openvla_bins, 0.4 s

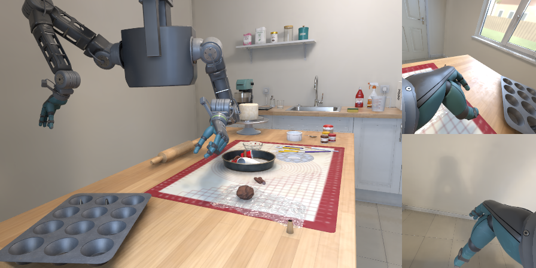R -649 -38 1174, -17 99 -2, -71 -11 69, 96, tips 15 -12 123, 21 106 124, 4 106 125, -13 107 122. L 4 60 917, -61 76 -22, -53 -18 83, 31, tips 15 -15 124, 16 -79 125, 6 -43 74, -10 -40 66. Camera 387, -4 -98 -19

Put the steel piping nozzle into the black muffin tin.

128 128 128 128 128 128 255 128 128 128 128 128 128 128 128 128 128 128 128 184 143 89 126 78 115 89 128 128 128 128 128 128 128 128 128 128 128 128
